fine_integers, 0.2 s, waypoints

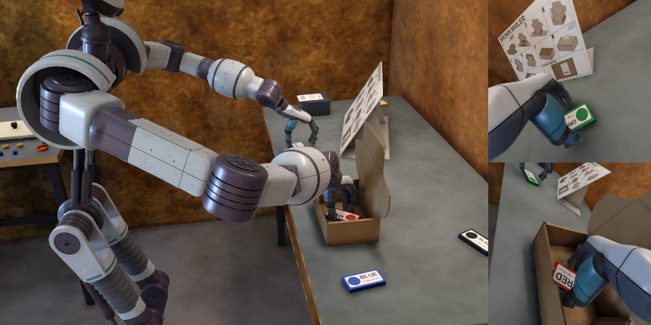R 725 -9 38, 10 -6 -99, 59 81 1, 69, tips 22 14 153, 30 107 154, 5 101 154. L 649 509 42, 1 -1 -100, -96 -28 -1, 75, tips 21 -10 153, 30 -106 154, 6 -106 155. Base. Camera 487 -1345 946, -4 88 -47, 100 0 -7
72513,-860,3775,9441,28788,-444,6939,2163,1415,15334,2999,10663,15435,532,10124,15432,64940,50921,4158,25130,-18843,212,7542,2115,-1000,15334,3005,-10585,15445,567,-10579,15479,0,0,0

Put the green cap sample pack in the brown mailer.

72527,-859,3776,9440,28787,-458,6706,2171,1406,15336,2999,10163,15435,537,10134,15427,64851,50968,3758,25131,-18841,207,7592,2116,-966,15334,3002,-10654,15445,570,-10598,15482,-7,-1,-1
